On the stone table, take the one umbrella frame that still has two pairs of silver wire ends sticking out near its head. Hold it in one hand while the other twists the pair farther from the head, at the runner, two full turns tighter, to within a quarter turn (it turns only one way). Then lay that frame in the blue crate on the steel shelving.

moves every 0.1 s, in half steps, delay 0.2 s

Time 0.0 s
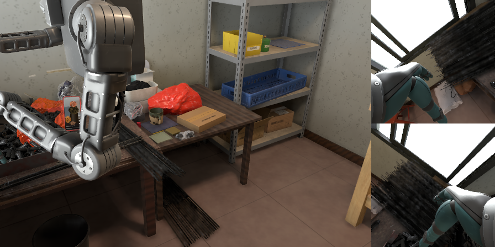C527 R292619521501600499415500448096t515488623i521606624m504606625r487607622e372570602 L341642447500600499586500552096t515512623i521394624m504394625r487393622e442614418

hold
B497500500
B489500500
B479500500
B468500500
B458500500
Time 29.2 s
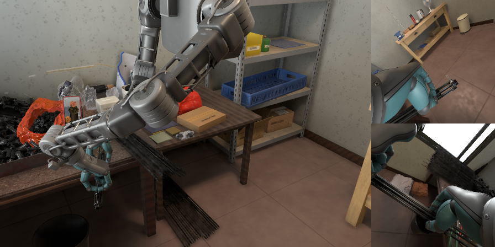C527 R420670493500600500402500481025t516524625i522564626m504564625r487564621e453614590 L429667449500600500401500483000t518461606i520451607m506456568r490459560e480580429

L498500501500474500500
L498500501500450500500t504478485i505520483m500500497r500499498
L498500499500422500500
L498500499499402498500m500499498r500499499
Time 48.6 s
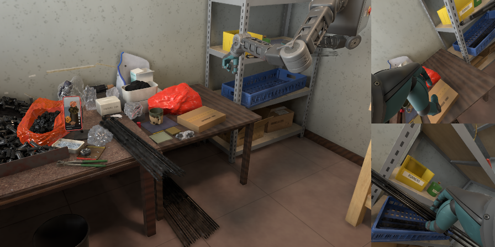C527 R657631746491591541481458589025t515524624i520564625m504564625r487564621e753602733 L559632651500600500542500409016t517475606i517432608m506456574r490459566e608581547

R500516500e500516500 L500516500e500516500
R500524500e500528500 L500526500e500528500
R500534500e500536500 L500536500e500536500
R500544500e500540500 L500544500e500542500
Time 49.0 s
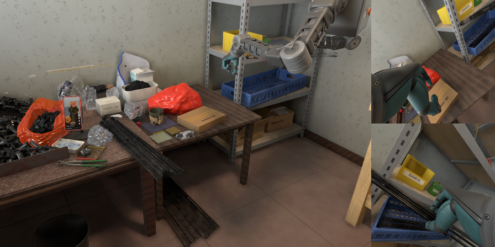C527 R657633746491591541481458589025t515524624i520564625m504564625r487564621e753605733 L559634651500600500542500409016t517475606i517432608m506456574r490459566e608584547

R500552500e501542498 L500552500e502546501
R500548500e501542498 L500550500e502544501
R500542500e500540500 L500544500e500542500
R500540500e500540500 L500540500e500540500
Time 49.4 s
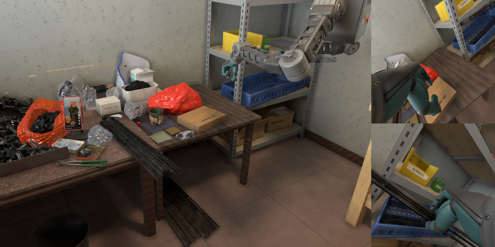C527 R657643746491591541481458589025t515524624i520564625m504564625r487564621e753614733 L559644651500600500542500409016t517475606i517432608m506456574r490459566e608593547

R500536500e500540500 L501538502e500540500
R500538500e500540500 L501538502e500540500
R500538500e500540500 L500538500e500540500
R500540500e500540500 L500540500e500540500
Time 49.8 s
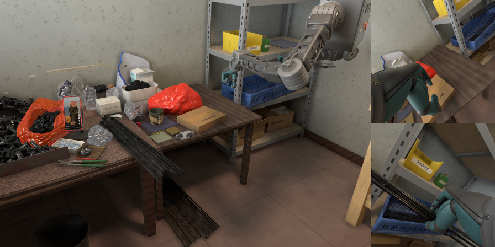C527 R657652746491591541481458589025t515524624i520564625m504564625r487564621e753623733 L560653651500600500542500409016t517475606i517432608m506456574r490459566e608602547

R500538500e500540500 L500538500e500538500
R500536500e500540500 L500538500e498538501
R500538500e500540500 L500538500e500540500
R500540500e500540500 L500540500e500540500
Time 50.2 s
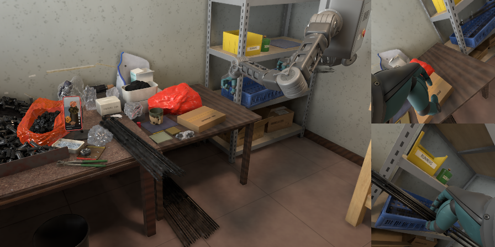C527 R657661746491591541481458589025t515524624i520564625m504564625r487564621e753632733 L560662651500600500542500409016t517475606i517432608m506456574r490459566e608611547

R500540500e500540500 L500540500e500540500
R500538500e500540500 L500540500e500540500
R500536500e501540502 L500538500e500540500
R500538500e500540500 L500540500e500540500
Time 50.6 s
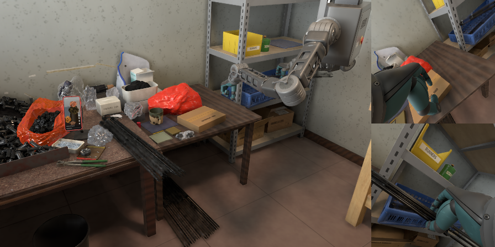C527 R657670746491591541481458589025t515524624i520564625m504564625r487564621e753641733 L560671651500600500542500409016t517475606i517432608m506456574r490459566e608620547

R500538500e500540500 L500540500e498540501
R500540500e500540500 L500540500e500540500
R500538500e501540502 L500536500e498540501
R500530500e499540502 L500530500e498538499
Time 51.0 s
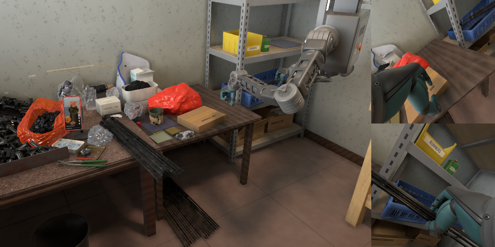C527 R657678746491591541481458589025t515524624i520564625m504564625r487564621e753649733 L560680651500600500542500409016t517475606i517432608m506456574r490459566e608629547

R500518500e499532502 L500520500e498528499
R500508500
L498502501
hold
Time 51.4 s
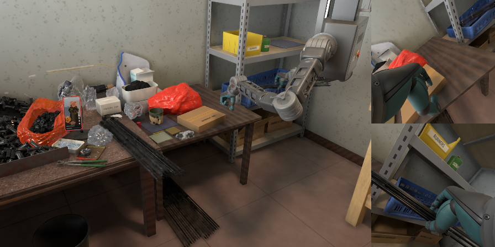C527 R657684746491591541481458589025t515524624i520564625m504564625r487564621e753656733 L560685651500600500542500409016t517475606i517432608m506456574r490459566e608634547

hold
hold
R510504520498494499500
R518510545498486499500
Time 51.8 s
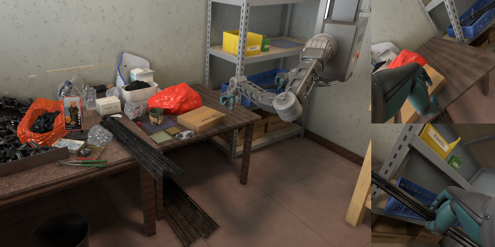C527 R657684746491591541481458589025t515524624i520564625m504564625r487564621e753655733 L559685651500600500542500409016t517475606i517432608m506456574r490459566e608634547

R531512568498478499500
R539514585496472499500e566390584
R543516592495470497500e559362596
R542518596495468497500
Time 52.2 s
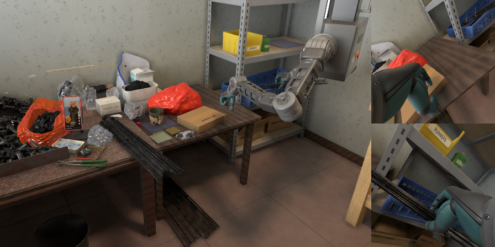C527 R663687759486592537467460586025t515524624i520564625m504564625r487564621e765640746 L560685651500600500542500409016t517475606i517432608m506456574r490459566e608634547

R535516598495470497500
R525514599498472499500
R509514601501478502500
R494512601505486503500
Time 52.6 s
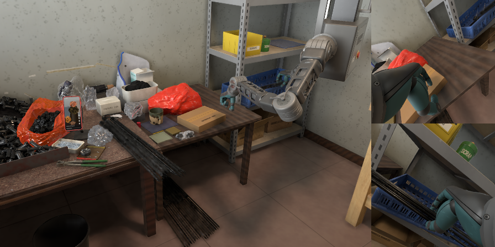C527 R670691780480593530448464577025t515524624i520564625m504564625r487564621e769608764 L560685651500600500542500409016t517475606i517432608m506456574r490459566e608634547

R479510599508492506500
R470510595510496508500
R468510596510496508500
R468508596512496507500
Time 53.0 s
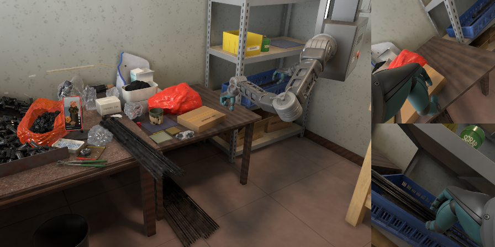C527 R667693802474591533444458571025t515524625i521564625m504564625r487564621e768609764 L560685651500600500542500409016t517475606i517432608m506456574r490459566e608634547

R469508591512498507500
R472510580510498508500e474558488
R479508560e474542495
R484504540505500503500e480530495
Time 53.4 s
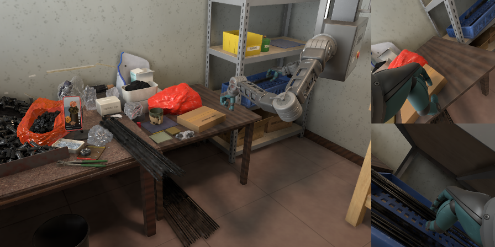C527 R660695822468586539445449566025t515524624i521564625m504564625r487564621e764622761 L559685651500600500542500409016t517475606i517432608m506456574r490459566e608634547

R491500519e489516497
R497500505502500501500e496506499
hold
hold
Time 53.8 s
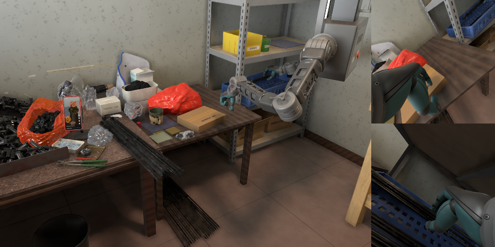C527 R658696828467585541445447565025t515524624i521564625m504564625r487564621e761626761 L559685651500600500542500409016t517475606i517432608m506456574r490459566e608634547

hold
hold
hold
R499498498
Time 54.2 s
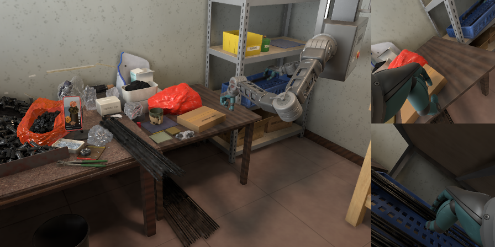C527 R658696828467585541446447565025t515524624i521564625m504564625r487564621e761626761 L559685651500600500542500409016t517475606i517432608m506456574r490459566e608634547

hold
hold
hold
R491512513
R480524524498500499500
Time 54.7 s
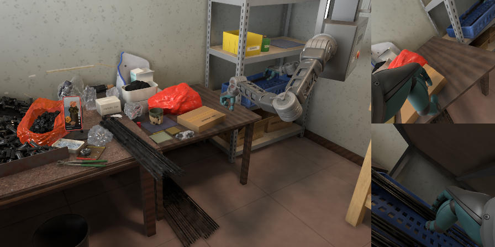C527 R658696828467585541446447565025t515524625i521564625m504564625r487564621e761626761 L559685651500600500542500409016t517475606i517432608m506456574r490459566e608634547

R470530533497500497500
R465532540497500497500
R463538541497500497500
R463538541497500497500
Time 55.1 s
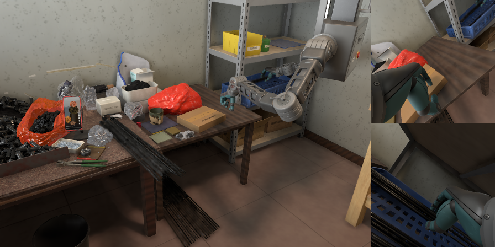C527 R652702834468586540445449566025t515524624i521564625m504564625r487564621e752633761 L559685651500600500542500409016t517475606i517432608m506456574r490459566e608634547

R465538540495500497500
R465538540495500497500
R471538533495500495500
R478540525492500494500
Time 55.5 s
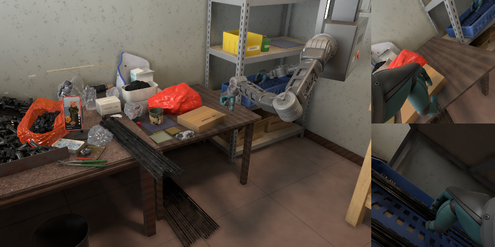C527 R645711843470588537443453567025t515524625i521564625m504564625r487564621e737640761 L559685651500600500542500409016t517475606i517432608m506456574r490459566e608634547

R486540516489500490500
R490538511487500489500
R495532512487502491500
R494528510490500492500
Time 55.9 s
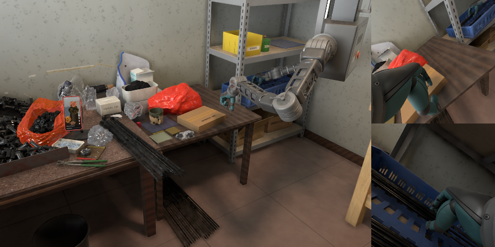C527 R641720847475592529440462571025t515524624i521564625m504564625r487564621e724638764 L559685651500600500542500409016t517475606i517432608m506456574r490459566e608634547

R497516505495500495500
hold
hold
hold
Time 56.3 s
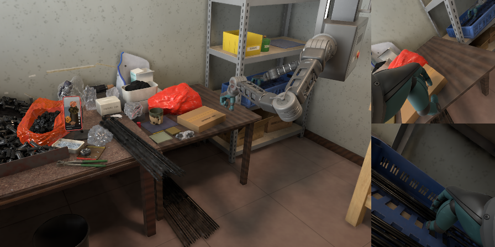C527 R640724848478594525440467573025t515524624i521564625m504564625r487564621e718636766 L559685651500600500542500409016t517475606i517432608m506456574r490459566e608634547

hold
hold
R500502500
R500506500
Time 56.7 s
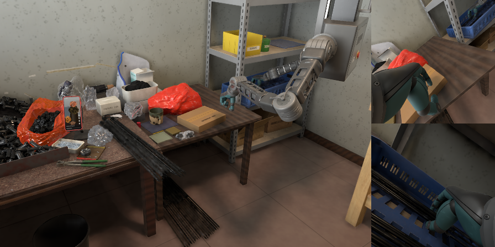C527 R640724848479594525440467573025t515524624i521564625m504564625r487564621e718636766 L559685651500600500542500409016t517475606i517432608m506456574r490459566e608634547

R500510500
R500512500
R500510500
R498510501
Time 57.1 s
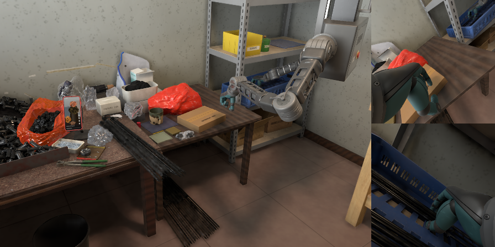C527 R641726848479594525440467573025t515524624i521564625m504564625r487564621e716638764 L559685651500600500542500409016t517475606i517432608m506456574r490459566e608634547

R499510502
R500500500
hold
hold
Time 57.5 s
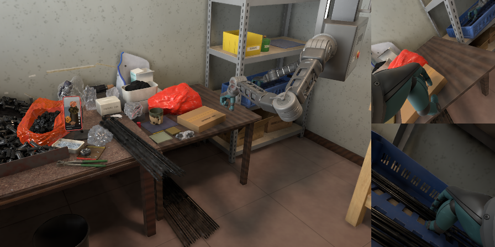C527 R640727848479594525440467573025t515525624i521564626m504564625r487564621e715639763 L559685651500600500542500409016t517475606i517432608m506456574r490459566e608634547

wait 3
Rt500519495
Rt500509499i500494499m500497499r500499500
Rt500499500i500501500m500501500r500501500
Rt500498500i500502500m500502500r500503500
Rt500496500i500504500m500504500r500504500
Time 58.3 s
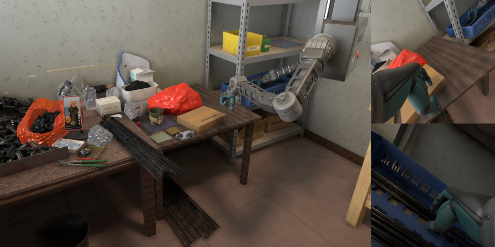C527 R640727848479594525440467573026t515524625i521565626m504565625r487565622e715639763 L559685651500600500542500409016t517475606i517432608m506456574r490459566e608634547

Rt500495500i500507500m500506500r500507500
hold
Rt500495500i500503500
hold
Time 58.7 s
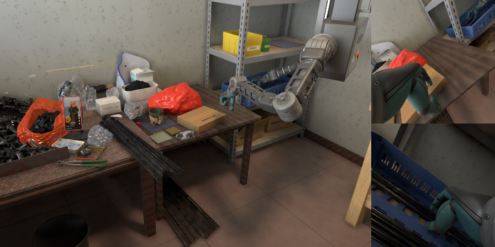C527 R640727848479594525440467573035t515522624i521572626m504571625r487571622e715639763 L559685651500600500542500409016t517475606i517432608m506456574r490459566e608634547

R501490498502500501500t500492500i500503500m500504500r500504500
R501470498507500504500t500491500
R507452494510500508500t500498500
R511442489511500510500t500503500
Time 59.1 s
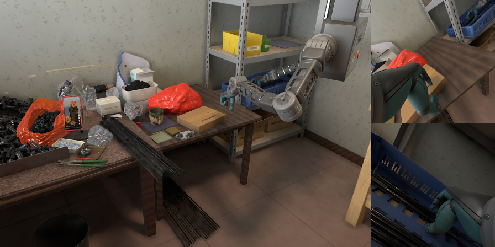C527 R640724848477594527440465572044t515515624i521574626m504574625r487575622e719639764 L559685651500600500542500409016t517475606i517432608m506456574r490459566e608634547

R522438475511500510500
R536438455510500508500
R546438440510500508500
R551438435508500508500e605466488
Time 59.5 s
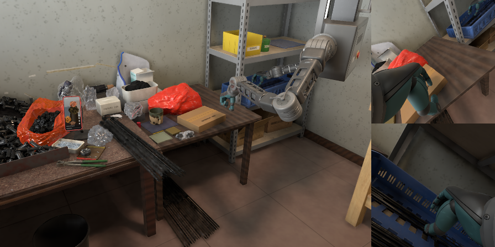C527 R645711842472589535443455569043t515518624i521575626m504575625r487576622e738638762 L559685651500600500542500409016t517475606i517432608m506456574r490459566e608634547

R552444432506500507500
R554450432505500503500
R557462427
R560474422498498501500
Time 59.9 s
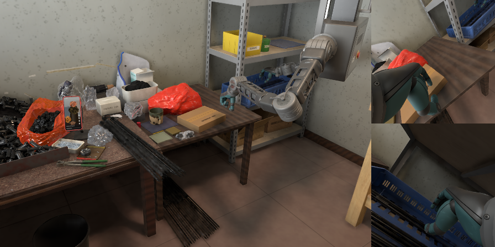C527 R656698828469586540445449566043t515518624i521575626m504575625r487576622e759629760 L559685651500600500542500409016t517475606i517432608m506456574r490459566e608634547

R561484419495498497500e553418504
R562488423493500496500e534404518
R554490432493502496500e504388538
R544494441495500497500e459372563
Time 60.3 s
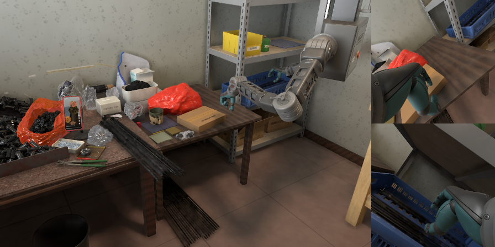C527 R669693810470588537443452567043t515518624i521575626m504575625r487576622e771612760 L560685651500600500542500409016t517475606i517432608m506456574r490459566e608634547

R538494448495500497500e425374566
R533494460e430406548
R527498470497500497500e454448523
R518500483e480474510
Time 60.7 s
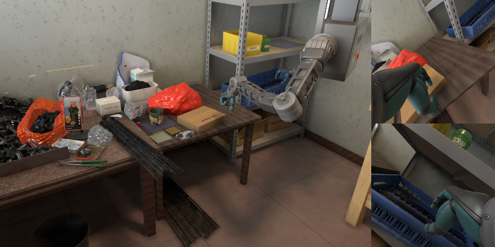C527 R677691798471589535443455568043t515518624i521575626m504575625r487576622e759588773 L559685651500600500542500409016t517475606i517432608m506456574r490459566e608634547

R509500495
hold
hold
hold
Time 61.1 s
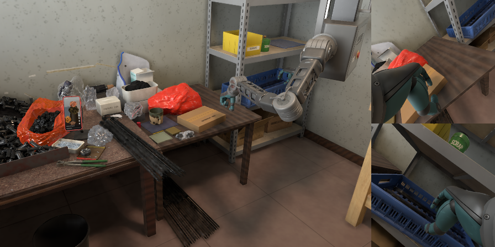C527 R680691796472590534442456569043t515518624i521575626m504575625r487576622e757584774 L559685651500600500542500409016t517475606i517432608m506456574r490459566e608634547

hold
hold
R502500501
hold
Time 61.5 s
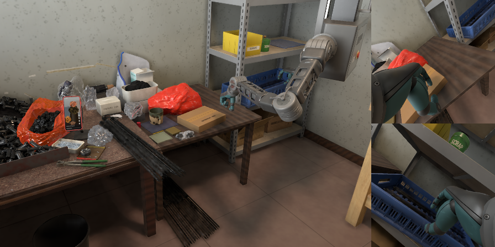C527 R680692796472590534442456569043t515518624i521575626m504575625r487576622e757584774 L559685651500600500542500409016t517475606i517432608m506456574r490459566e608634547

hold
hold
hold
hold
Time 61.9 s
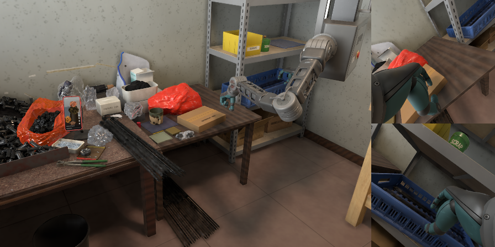C527 R680692796472590534442456569043t515518624i521575626m504575625r487576622e757584774 L559685651500600500542500409016t517475606i517432608m506456574r490459566e608634547

hold
hold
hold
hold
